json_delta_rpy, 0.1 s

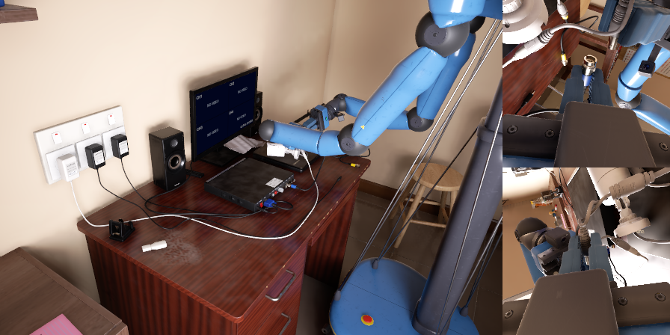R 527 -46 138, 33 87 -37, -9 -36 -93, 12. L 468 -10 123, -39 -84 -37, -10 -36 93, 11. Base. Camera -55 1230 708, 48 -74 -48, -83 -56 3

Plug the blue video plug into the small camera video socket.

{"right": {"position": {"x": 0.6, "y": 1.7, "z": -5.0}, "grip": 0.00}, "left": {"grip": 0.00}}
